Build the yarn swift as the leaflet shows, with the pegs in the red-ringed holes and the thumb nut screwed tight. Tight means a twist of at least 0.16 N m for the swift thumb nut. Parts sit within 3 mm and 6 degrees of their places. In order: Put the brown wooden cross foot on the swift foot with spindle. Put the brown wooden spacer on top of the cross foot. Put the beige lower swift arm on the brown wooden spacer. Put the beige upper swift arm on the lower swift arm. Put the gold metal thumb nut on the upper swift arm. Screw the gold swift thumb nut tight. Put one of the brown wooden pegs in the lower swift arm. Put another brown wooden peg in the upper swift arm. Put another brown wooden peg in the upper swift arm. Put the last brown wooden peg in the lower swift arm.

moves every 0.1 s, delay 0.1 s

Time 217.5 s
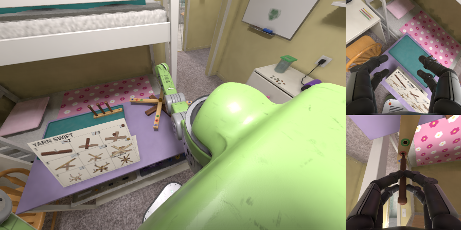C552 R479653467493571570401500490000t518494646i518507646m482513646r482484646e503607348 L337572305456582537546485587065t518540646i518459646m482459647r482541646e411568242 E450552

R499505498
R499506498500500498500
R500506498
R500505498
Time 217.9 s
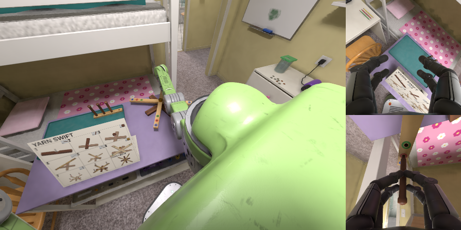C552 R478656467496571570401504490000t518494646i518507646m482513646r482484646e502607348 L337572305456582537546485587065t518540646i518459646m482459647r482541646e411568242 E450552

R501506498
R500504498
R501502498i500497499
R500499498
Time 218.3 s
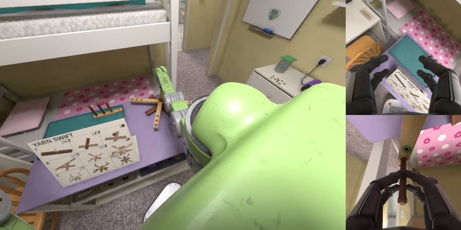C552 R478659467496571570401504490000t518494646i518507646m482513646r482484646e502607348 L337572305456582537546485587065t518540646i518459646m482459647r482541646e411568242 E450552

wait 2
Rt500502499m500496499
Rt500495500i500503500m500501500r500500499
Rt500483501i500515501m500511501r500492500
Rt500477500i500522500m500517500r500486500
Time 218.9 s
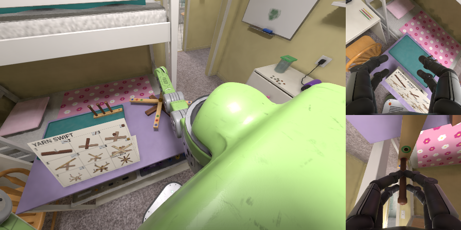C552 R478659467496571570401504490002t518491646i518509646m482514646r482483646e502607349 L337572305456582537546485587065t518540646i518459646m482459647r482541646e411568242 E450552

Rt500481500i500520500m500515500
Rr500492500
Rt500497500i500505500m500504500
hold
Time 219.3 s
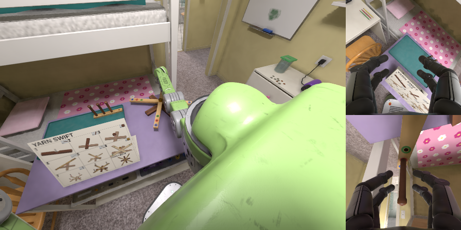C552 R478659467496571570401504490045t518469647i518530647m482530646r482470646e502607348 L337572305456582537546485587065t518540646i518459646m482459647r482541646e411568242 E450552

hold
hold
hold
R501494491
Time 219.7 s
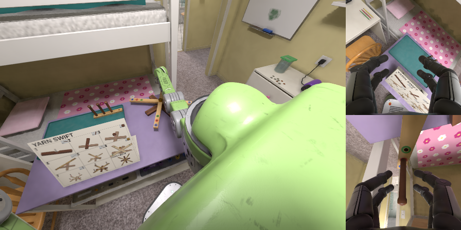C552 R478659467496571570401504490046t518469647i518531647m482531646r482469646e502607348 L337572305456582537546485587065t518540646i518459646m482459647r482541646e411568242 E450552

R501490485
R501490481
R499489480e501519485
R494492478498497499500e498515487
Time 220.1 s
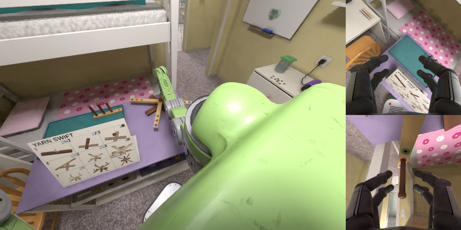C552 R478655460496571570401504490046t518469647i518531647m482531646r482469646e503615342 L337572305456582537546485587065t518540646i518459646m482459647r482541646e411568242 E450552

R487494476496494498500e496509491
R478495470493492497500e493507489
R471495461492489496500e491509488
R467495456492487496500
